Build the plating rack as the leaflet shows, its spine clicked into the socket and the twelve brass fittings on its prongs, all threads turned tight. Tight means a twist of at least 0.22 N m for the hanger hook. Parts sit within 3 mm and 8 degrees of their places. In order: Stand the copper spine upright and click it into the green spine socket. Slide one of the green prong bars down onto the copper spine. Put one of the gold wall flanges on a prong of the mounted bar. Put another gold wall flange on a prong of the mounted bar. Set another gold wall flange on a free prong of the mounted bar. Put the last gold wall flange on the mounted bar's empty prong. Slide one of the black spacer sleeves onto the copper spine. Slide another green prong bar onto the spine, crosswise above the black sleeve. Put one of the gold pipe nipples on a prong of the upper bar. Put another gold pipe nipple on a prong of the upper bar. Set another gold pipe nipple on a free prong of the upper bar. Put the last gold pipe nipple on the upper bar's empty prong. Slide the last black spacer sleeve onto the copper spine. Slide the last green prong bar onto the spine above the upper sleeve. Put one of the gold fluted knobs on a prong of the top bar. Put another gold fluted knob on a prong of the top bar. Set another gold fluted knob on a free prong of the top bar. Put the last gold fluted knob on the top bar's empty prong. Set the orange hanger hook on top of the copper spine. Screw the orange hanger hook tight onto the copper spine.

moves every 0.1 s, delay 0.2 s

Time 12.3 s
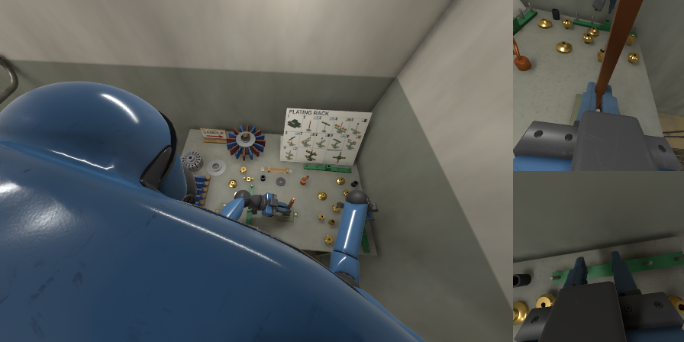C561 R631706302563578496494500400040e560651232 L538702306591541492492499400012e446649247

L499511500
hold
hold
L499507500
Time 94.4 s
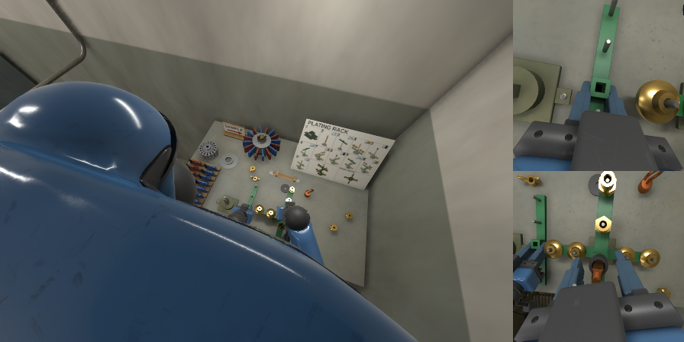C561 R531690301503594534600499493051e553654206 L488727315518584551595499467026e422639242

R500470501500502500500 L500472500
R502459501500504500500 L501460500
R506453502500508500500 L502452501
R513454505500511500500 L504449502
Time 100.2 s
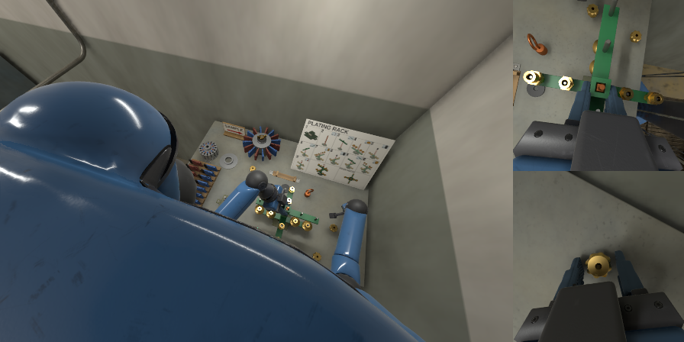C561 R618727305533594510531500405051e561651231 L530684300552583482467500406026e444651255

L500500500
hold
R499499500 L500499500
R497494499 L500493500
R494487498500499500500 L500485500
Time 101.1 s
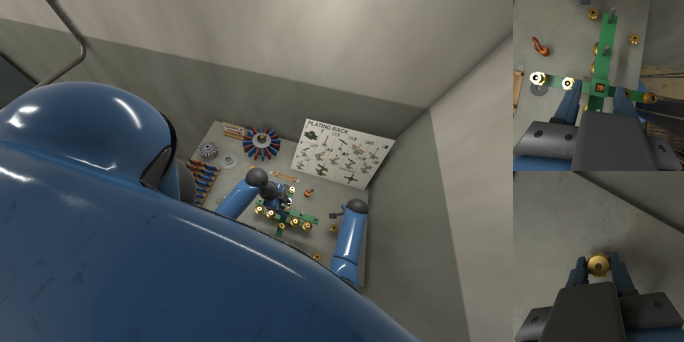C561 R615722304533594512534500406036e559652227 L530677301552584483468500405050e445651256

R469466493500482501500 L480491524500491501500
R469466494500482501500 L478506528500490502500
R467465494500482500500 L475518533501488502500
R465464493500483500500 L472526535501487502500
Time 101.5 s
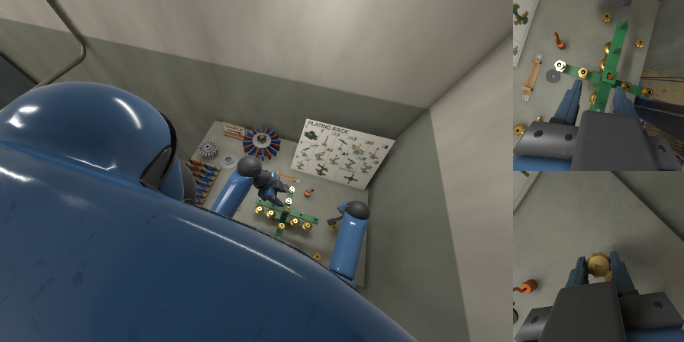C561 R601704301528594520559500419036e552654215 L522668310553584490482500402050e451652256

R464463492500489500500 L471530535500486502500
R464462491500495500500 L471532535500487502500
R464462491 L473531533501488503500
R464462491 L477529528501490502500
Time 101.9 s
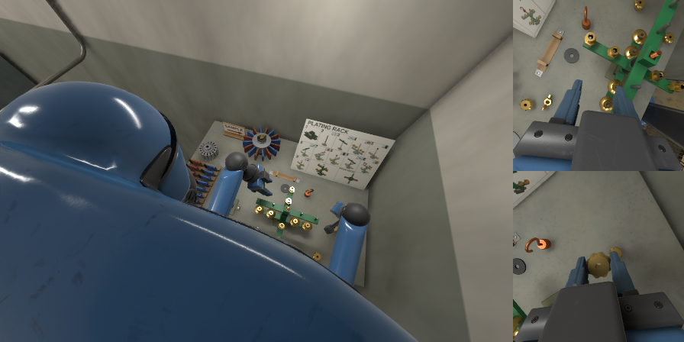C561 R588690298524594526574500432036e550654209 L512677323552586499499499400050e454651253

R464464491 L485523519501494501500
R464467491 L492516510500497501500
R468476492 L497508503
R473487493
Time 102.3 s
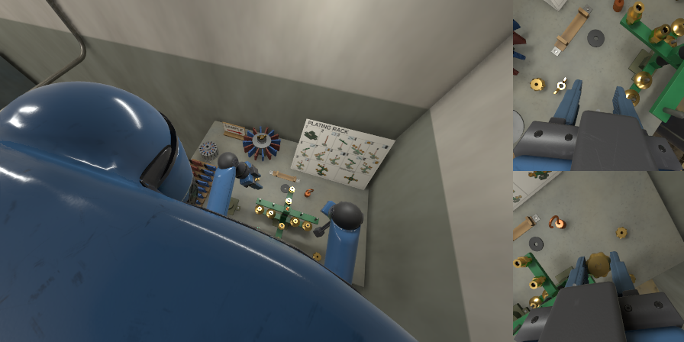C561 R570672293523594526575500433036e551654207 L502690335550587506513500401050e458652254

R482499496
R491507498
R497509500
R499506500
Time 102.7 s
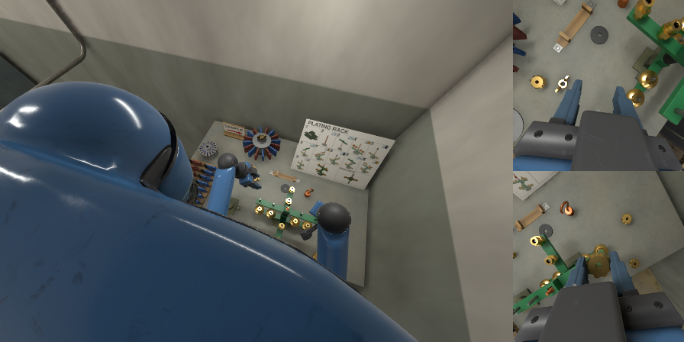C561 R560668291523594526575500433036e551654206 L501691336549587507514500401050e458652254

R500505500
R500504500
hold
hold
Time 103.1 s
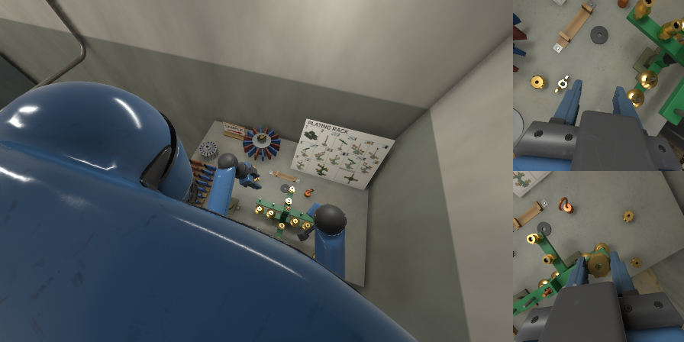C561 R560671290523594526575500433036e551654205 L501691336549587507514500401050e458652254

hold
R500505500
R500510500499500500500
R500515500
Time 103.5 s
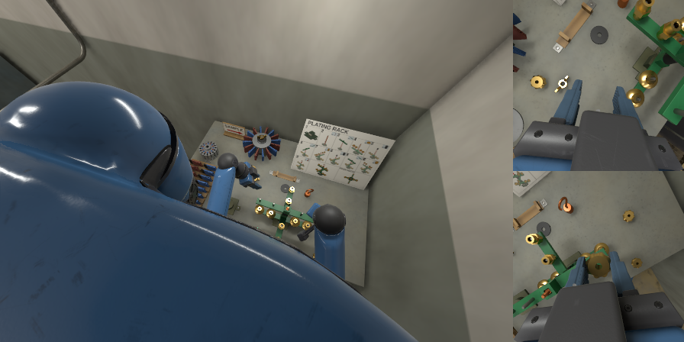C561 R560672290523594526574500433036e551654204 L501691336549587507514500401050e458652254

R500518500
R500516500
R500511500
R500506499
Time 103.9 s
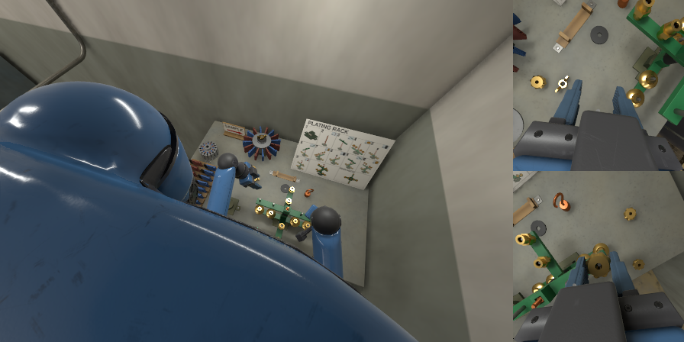C561 R560680291523594525575499433036e552653202 L501691336549587507514500401050e458652254

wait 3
R499500500500500500514
hold
R500499500
hold
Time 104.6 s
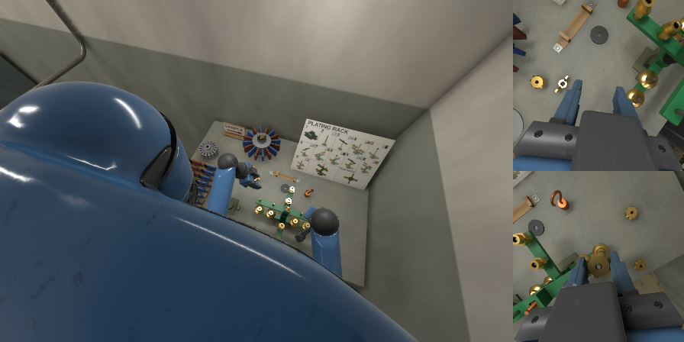C561 R560681290523594525574499433036e552653201 L501691336549587507514500401050e458652254

hold
R500500500
R500496500
R500490500
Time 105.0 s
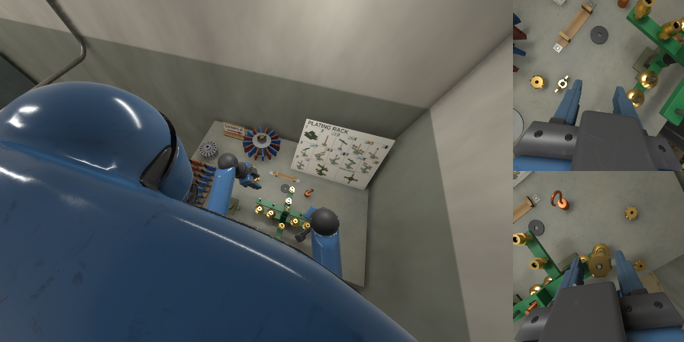C561 R560681290523594525575499433050e552653201 L501691336549587507514500401050e458652254

R502483500
R506477500
R510478500
R514485500500499500500
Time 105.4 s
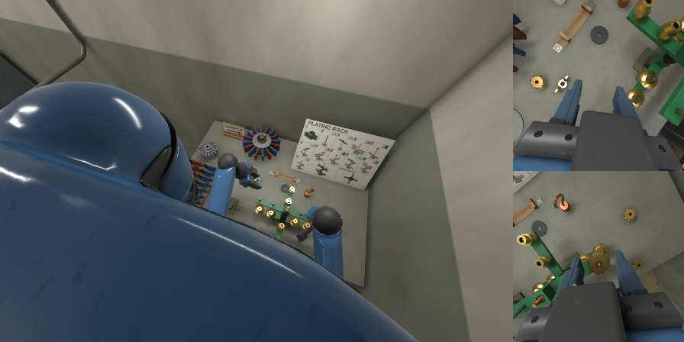C561 R561674291523594525575500433050e551654204 L501691336549587507514500401050e458652254

R517493500
R518500500
R521507499
R526513499
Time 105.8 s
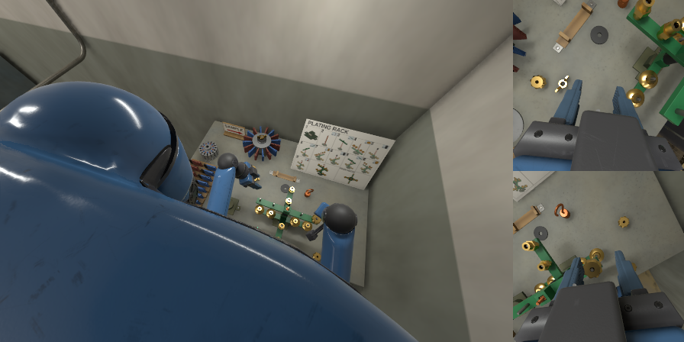C561 R568671291523594525575500434050e551654206 L501691336549587507514500401050e458652254

R531520500500499500500
R534528499
R534534499500499499500
R530538500
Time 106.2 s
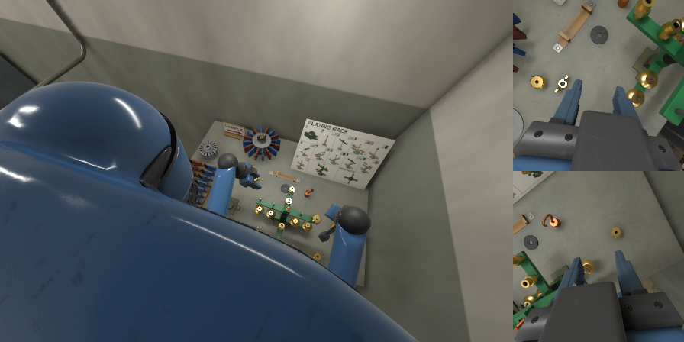C561 R579678291522594525576500435050e549654204 L501691336549587507514500401050e458652254

R524542500500499500500
R519547499
R514549499
R509547500501499499500
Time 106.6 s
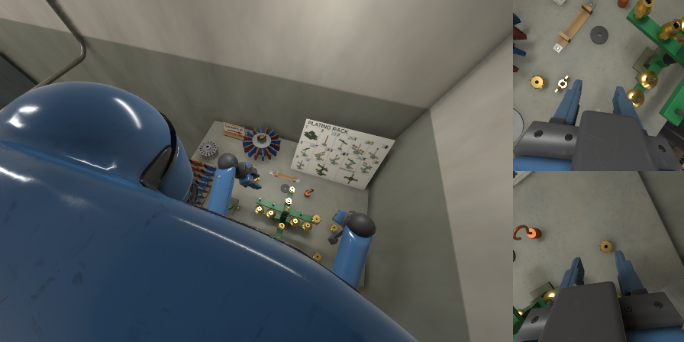C561 R591695290522594525577500436050e547653203 L501691336549587507514500401050e458652254

R505540500
R502529500
R500518500500500500500
R499510500
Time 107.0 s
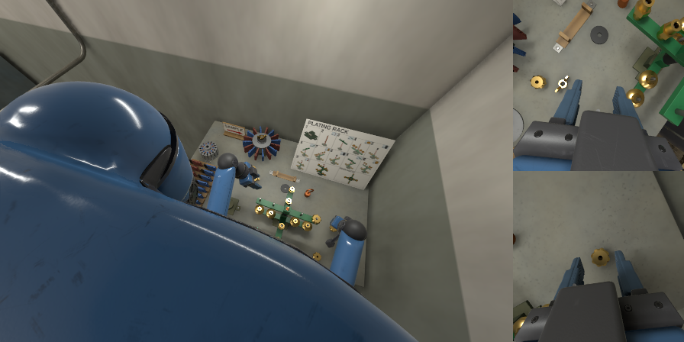C561 R595715290522594526577500436050e546653204 L501691336549587507514500401050e458652254

R499505500
R500504500
R500504500
hold
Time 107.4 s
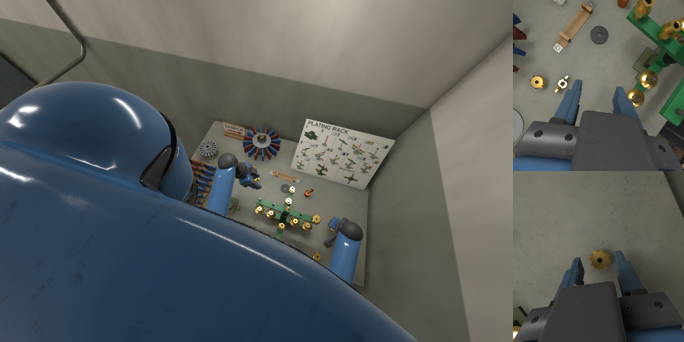C561 R595719290522594526577500436050e547654204 L501691336549587507514500401050e458652254

hold
hold
R500508500
R501517500
R501518500
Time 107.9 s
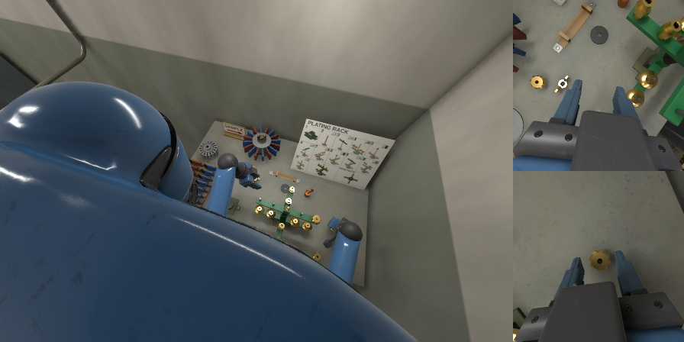C561 R595719290522594526577500436050e547654204 L501691336549587507514500401050e458652254

R500515500
R500509499
hold
hold
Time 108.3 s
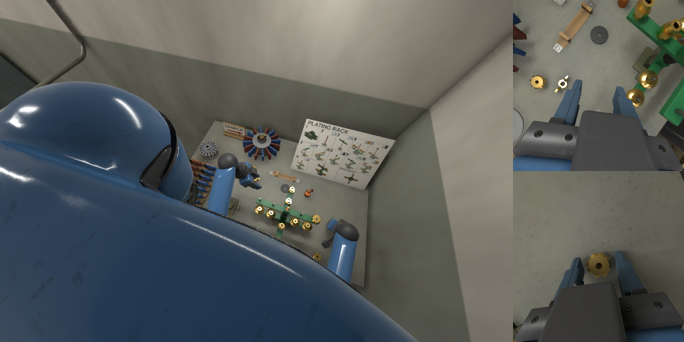C561 R595726290522594526577500436050e547654205 L501691336549587507514500401050e458652254

R499499500
R499499500500500500474
hold
hold
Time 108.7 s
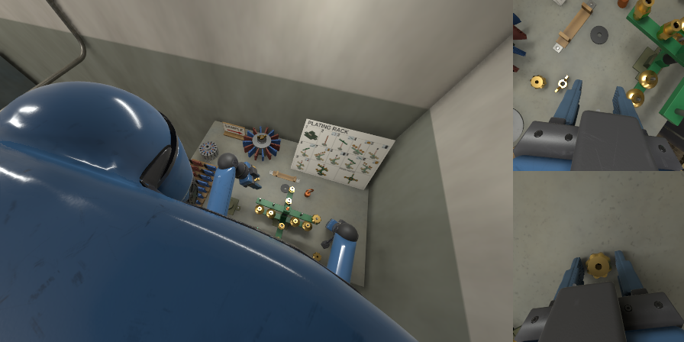C561 R595727290522594526577500436050e547654205 L501691336549587507514500401050e458652254

hold
hold
hold
R500499500 L500500501
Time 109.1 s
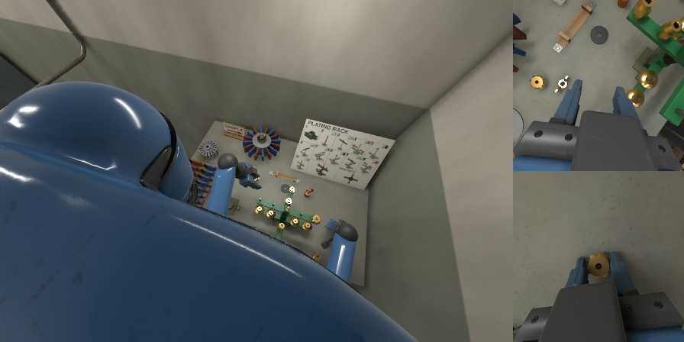C561 R595727290522594526577500436036e547654205 L501691336549587507514500401050e458652254

R500493500 L499502504500498501500
R500485500 L498505508500495501500
R498472498500497500500 L498508514500490501500
R495460496500494500500 L497511520500486502500
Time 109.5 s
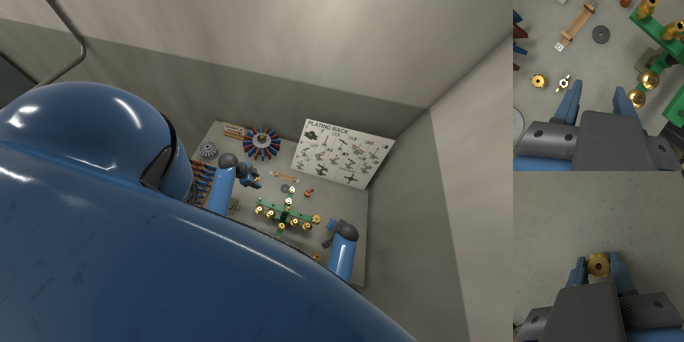C561 R595724290522594526577500436036e547654205 L501692338548587508517500402050e458652255

R489453492500491500500 L496513523500483502500
R483452487500489500500 L495513523499481502500
R478454482500488500500 L495513522499481503500
R474457480500487500500 L495513522499482503500
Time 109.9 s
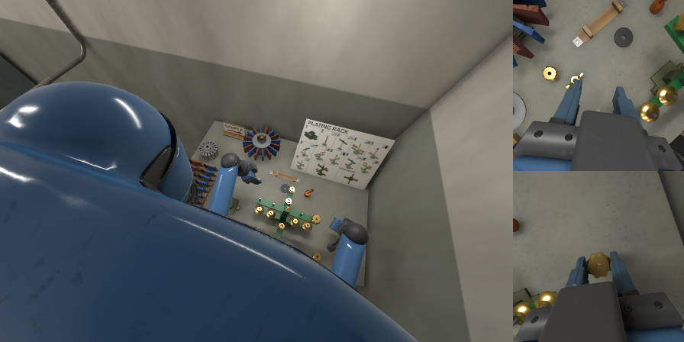C561 R592707287519594528583500445036e545653200 L500697346543589517537500407050e459653257

R471458482500486500500 L496512521499482502500
R469458487500485500500 L496512521499481502500
R469457497500485500500 L495512521499481502500
R469456507500486500500 L495513521498481502500
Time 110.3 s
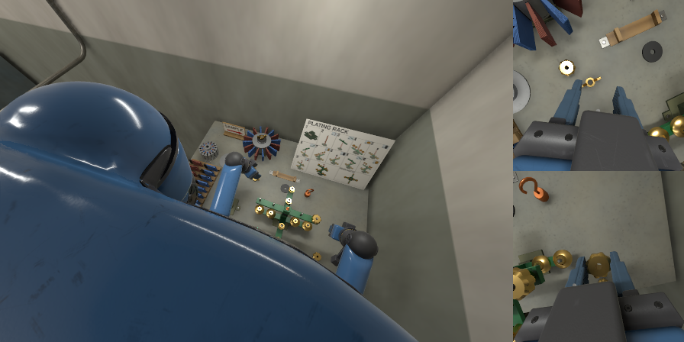C561 R580688280513594532593500462036e541651191 L498703356534590526562500421050e459653262

R470458517500486500500 L496513522498481502500
R469462524500486501500 L496513522498481502500
R466471527500487501500 L495514522498482502500
R462481526500488500500 L495514521498483501500
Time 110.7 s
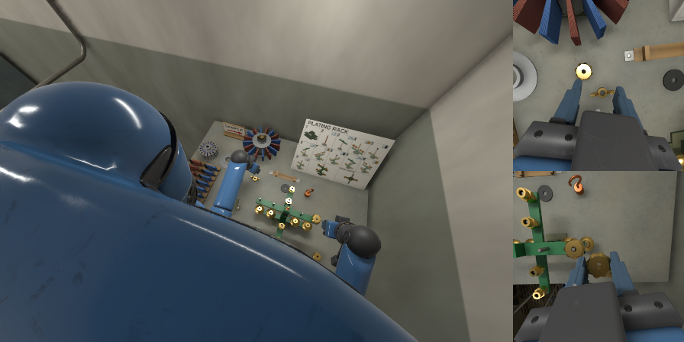C561 R567670283507594534599499483036e546652193 L496709365522592532582500443050e461654269

R461496522500489500500 L496514516498485501500
R464508518500491501500 L497513511498488501500
R474514512500494501500 L498510505499493500500
R485515507501495500500 L499506501
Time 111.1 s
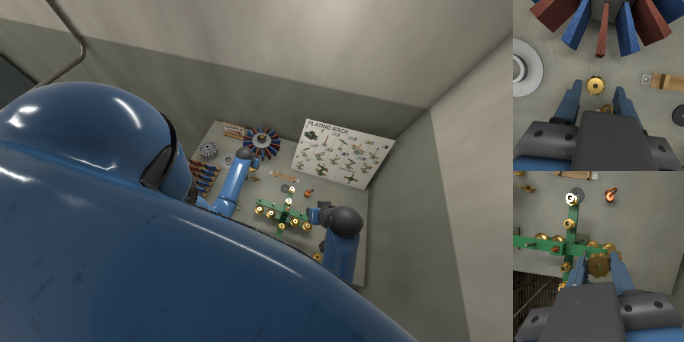C562 R551665293501594534600499500036e551654206 L494715373512594533593500464050e463654276

R493512503 L500505499
R498507500 L501504500
R500505500 L500503500
R500504501
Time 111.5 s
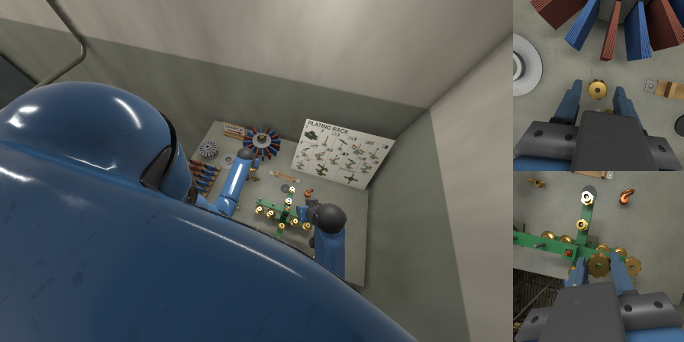C561 R545670296499594535600499506036e551654206 L494719374511594533595500468050e464654279

hold
hold
R500500499
hold
L500501499
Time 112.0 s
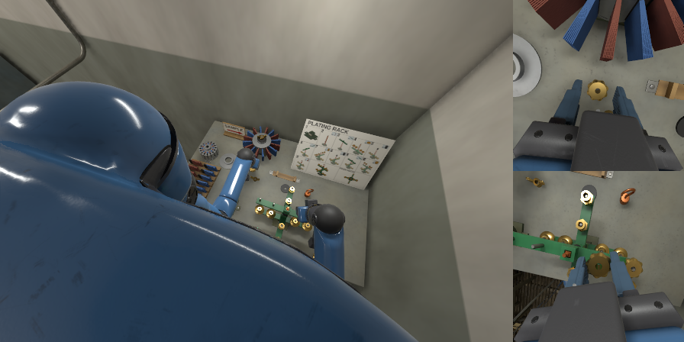C561 R545672296499594535600499506036e552654205 L494719374511594533595500468050e464654279

R500505499499500500500 L500509499500499500500
R500511499 L500517499
R500516500 L501518500
R500518500 L501515500
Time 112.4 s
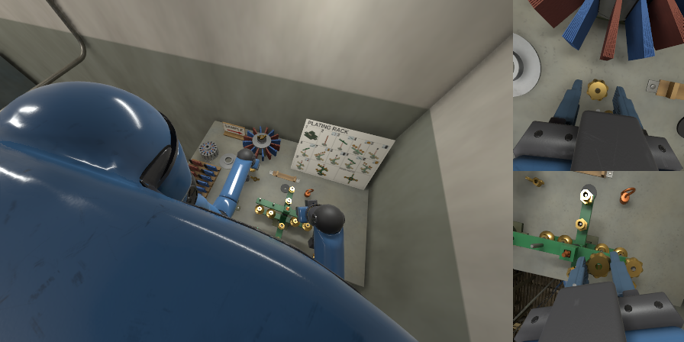C561 R545673296499594534600499506036e552654204 L494722374511594533595500469050e464654280

R500516500 L500508500
R500511500
R499506500
hold
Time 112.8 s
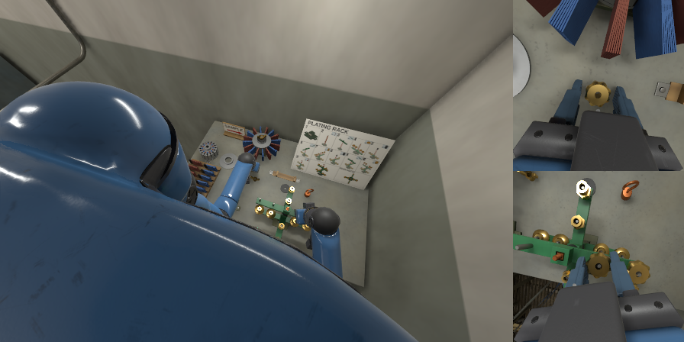C561 R545680296499594534600499506036e552653201 L494727374511594533595500469050e464654280

hold
hold
hold
L500500501
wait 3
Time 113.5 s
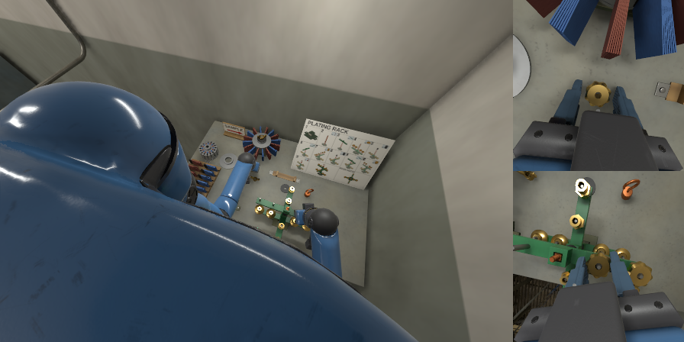C561 R545681296499594534600499506036e552653201 L494727374511594533595500469050e464654281

R500502500500500501512 L499500501500500501475
hold
R499501500499500500500 L500500500
hold
hold
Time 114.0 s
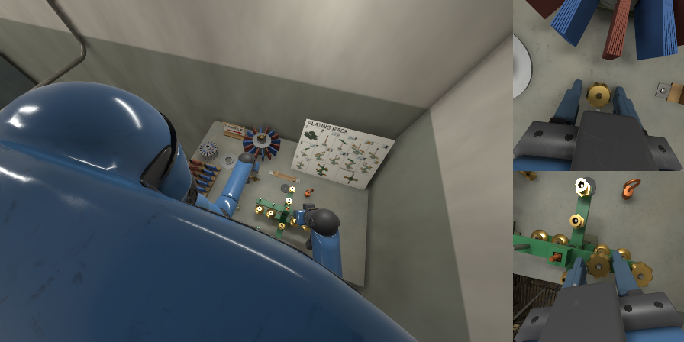C561 R545682296498594534600500506048e552653201 L494727374510594533595501469038e464654281

hold
R500496499 L500496500
R500490499 L500490500
R501480499501502500500 L501479499500501499500
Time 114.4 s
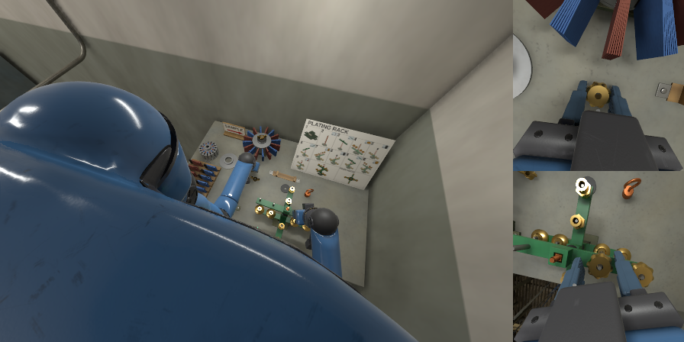C561 R545681296498594534600500506048e552653201 L494727374510594533595501469036e464654280

R503468498503505500500 L502466496500504500500
R505467493505507500500 L503457490499509500500
R508476487506508500500 L506453484499514500500
R510490484506508500500 L508454478500517500500
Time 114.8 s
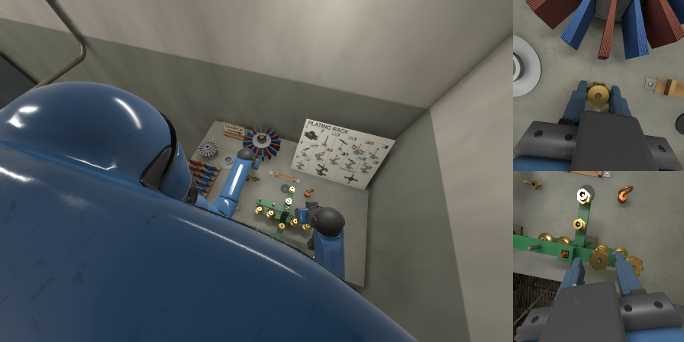C562 R546669294500593538600500499048e552653202 L494713372513594532593500462036e463654277

R512504483506508499500 L510459472500519500500
R513516481507510499500 L512465468500519500500
R515526479508512499500 L512471466500519500500
R516533477509513498500 L513475463500519500500
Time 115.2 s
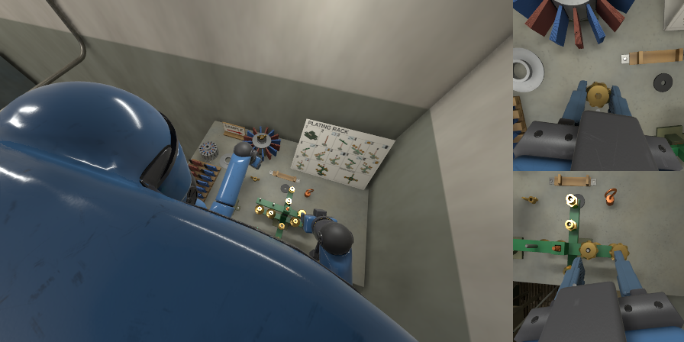C561 R551669288505589545599500488048e552652193 L498697363520594528581500442036e462654272

R517538475508512498500 L513478462499518500500
R517541473506509498500 L514481461499518500500
R516543472 L514482461500519500500
R516544472 L513482460500519500500
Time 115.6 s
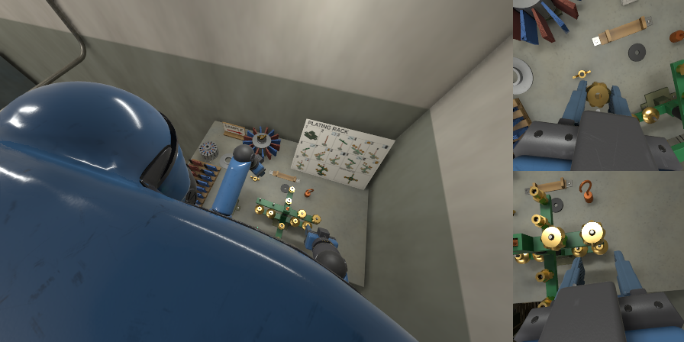C561 R559686277517583554595500469048e554641166 L504685345527594520560500420036e457653263

R516543473 L513481460499519500500
R515541474 L514481459499519500500
R513539476 L514480457500519499500
R510533481 L514480457500518499500
